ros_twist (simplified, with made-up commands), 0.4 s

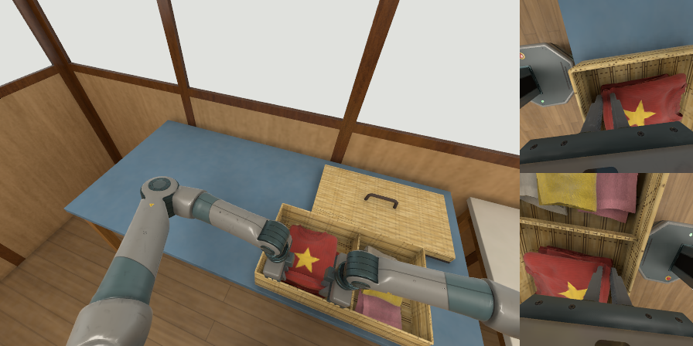R 487 -76 850, 9 16 -98, -100 -1 -9, 19. L 483 63 850, 9 -16 -98, 100 3 9, 19. Base. Camera 169 25 1658, 64 26 -72, 38 -92 1

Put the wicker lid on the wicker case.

right_twist: {linear: {x: 0.001, y: 0.001, z: 0.027}, angular: {x: 0.01, y: 0.04, z: 0.00}}
right_gripper: {position: 0.019}
left_twist: {linear: {x: -0.001, y: 0.000, z: 0.027}, angular: {x: 0.00, y: 0.00, z: 0.00}}
left_gripper: {position: 0.019}
cmd_vel: {linear: {x: 0.000, y: 0.000}, angular: {z: 0.000}}
